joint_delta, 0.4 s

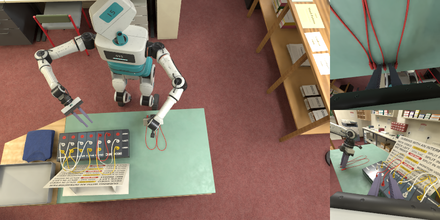R joints 96 54 -90 97 -68 36 -20, 608 -106 199, 50 71 -49, 82 -58 -1, 26. L joints 99 39 -114 70 -57 98 42, 443 269 16, -48 -12 -87, 25 -97 0, 26. Torso joints 355. Base. Camera 962 401 1507, -37 -3 -93, -15 99 2

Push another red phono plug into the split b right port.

L500500500500500500499474 B500500500
